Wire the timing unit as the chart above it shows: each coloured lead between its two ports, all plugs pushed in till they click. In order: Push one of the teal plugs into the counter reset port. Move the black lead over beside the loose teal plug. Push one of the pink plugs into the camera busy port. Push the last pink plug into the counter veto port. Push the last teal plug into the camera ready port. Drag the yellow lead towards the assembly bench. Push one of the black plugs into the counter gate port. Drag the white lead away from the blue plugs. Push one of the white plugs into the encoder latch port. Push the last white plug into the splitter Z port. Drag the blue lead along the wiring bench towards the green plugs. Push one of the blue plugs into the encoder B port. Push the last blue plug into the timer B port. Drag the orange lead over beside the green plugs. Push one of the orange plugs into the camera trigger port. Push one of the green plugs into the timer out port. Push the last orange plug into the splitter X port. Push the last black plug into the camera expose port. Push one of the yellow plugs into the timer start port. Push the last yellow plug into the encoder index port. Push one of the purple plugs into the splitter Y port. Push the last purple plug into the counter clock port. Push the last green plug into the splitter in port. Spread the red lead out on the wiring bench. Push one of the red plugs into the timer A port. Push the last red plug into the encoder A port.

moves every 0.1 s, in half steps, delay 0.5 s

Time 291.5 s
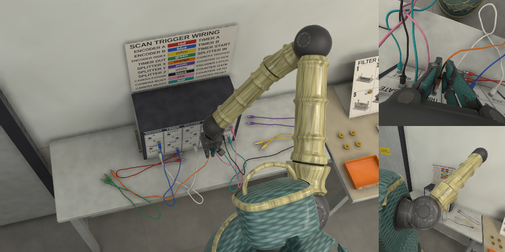C560 R534902449499600504403500476011e605750468

hold
hold
hold
hold
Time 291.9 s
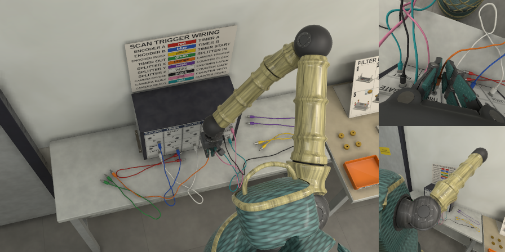C560 R534902449499600504403500476011e605750468

hold
R499500504498500499500
R497500510496500501500
R499500510496500501500
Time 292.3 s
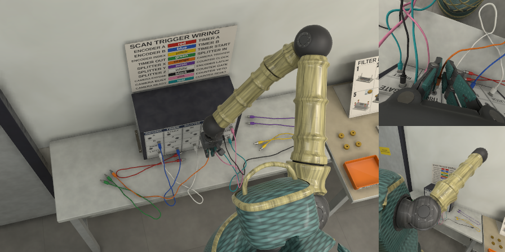C560 R533902449499600504403500476011e605750468

R500500508498500499500
R498500508
R495498509
R496498513
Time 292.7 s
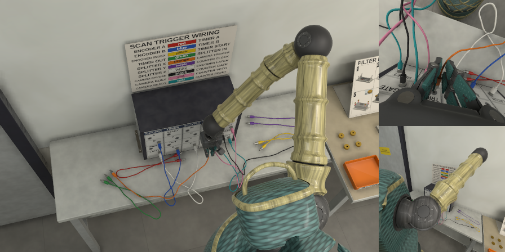C560 R533902450499600503403500476011e605750468

R497500516
R497500518
R495500517
R495500517
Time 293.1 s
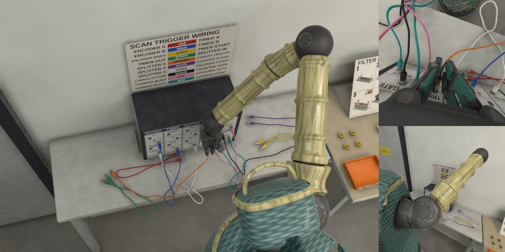C560 R533902452499600502403499476011e606751468

hold
hold
hold
R498500506
